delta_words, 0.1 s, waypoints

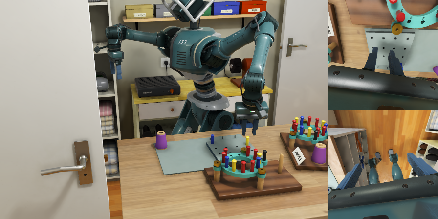R -258 433 1652, 0 100 0, -40 0 92, 110. L 304 530 1130, 3 98 21, -100 2 5, 27. Base. Camera 673, -1 36 93, 100 3 0

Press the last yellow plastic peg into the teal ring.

R right 0 L right 22 down 29 away 94 tipaway 6 cw 8 B500501500
